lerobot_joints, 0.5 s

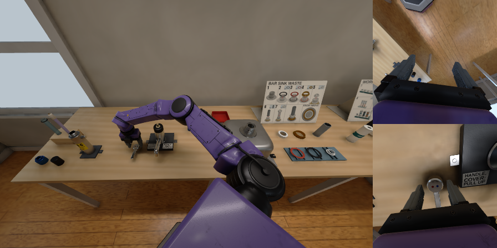R joints 96 18 55 58 92 78 55, 629 -164 41, 0 0 -100, -69 -73 0, 58. L joints 164 -13 -28 90 49 -98 2, 477 343 399, 0 0 -100, 0 100 0, 94. Torso joints 707. Base. Head -46 45. Camera 107 -59 665, 48 -51 -71, -73 -69 0
{"right_j1.pos": 96.1, "right_j2.pos": 17.6, "right_j3.pos": 55.0, "right_j4.pos": 57.8, "right_j5.pos": 92.1, "right_j6.pos": 77.7, "right_j7.pos": 54.8, "right_grip.pos": 62, "left_j1.pos": 163.6, "left_j2.pos": -13.1, "left_j3.pos": -28.5, "left_j4.pos": 90.0, "left_j5.pos": 49.1, "left_j6.pos": -98.1, "left_j7.pos": 2.0, "left_grip.pos": 100, "t1.pos": 706.7, "forward.pos": 0.0, "left.pos": 0.0, "turn_left.pos": 0.0, "pan.pos": -46.5, "tilt.pos": 45.5}

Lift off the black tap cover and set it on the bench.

{"right_j1.pos": 110.5, "right_j2.pos": 22.0, "right_j3.pos": 55.4, "right_j4.pos": 64.9, "right_j5.pos": 92.8, "right_j6.pos": 90.2, "right_j7.pos": 61.0, "right_grip.pos": 62, "left_j1.pos": 163.7, "left_j2.pos": -13.1, "left_j3.pos": -28.5, "left_j4.pos": 90.0, "left_j5.pos": 49.2, "left_j6.pos": -98.1, "left_j7.pos": 2.0, "left_grip.pos": 100, "t1.pos": 706.7, "forward.pos": -0.1, "left.pos": 0.0, "turn_left.pos": 0.0, "pan.pos": -46.5, "tilt.pos": 45.4}
